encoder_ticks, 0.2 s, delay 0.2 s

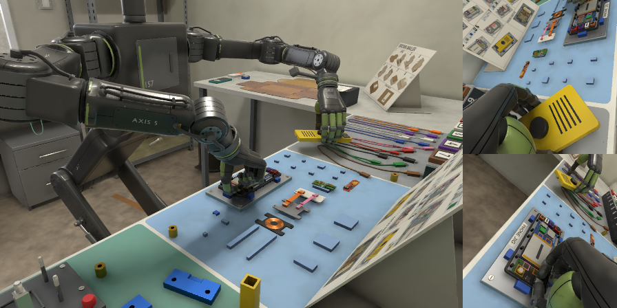R joints 92 53 -105 101 114 -47 -44, 459 -160 21, 0 0 -100, 19 98 0, 0, tips 18 34 106, 19 56 107, 6 43 72, -10 40 64, -21 39 58. L joints 81 56 -83 90 104 -57 -30, 526 228 53, -2 -1 -100, -53 85 0, 67, tips 15 -7 124, 20 -90 125, 4 -90 125, -12 -90 121, -27 -85 109. Torso joints 326. Base. Camera 765 -709 388, -47 79 -40, 86 51 1
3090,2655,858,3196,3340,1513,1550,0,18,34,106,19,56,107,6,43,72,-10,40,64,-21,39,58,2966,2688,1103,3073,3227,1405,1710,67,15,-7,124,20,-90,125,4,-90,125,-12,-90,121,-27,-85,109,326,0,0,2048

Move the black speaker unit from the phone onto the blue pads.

3094,2658,860,3199,3341,1509,1553,0,18,41,103,20,50,105,6,43,67,-10,40,59,-20,40,54,2966,2689,1103,3073,3226,1405,1710,52,19,-68,100,20,-51,118,5,-69,121,-12,-79,121,-27,-85,109,326,0,0,2048
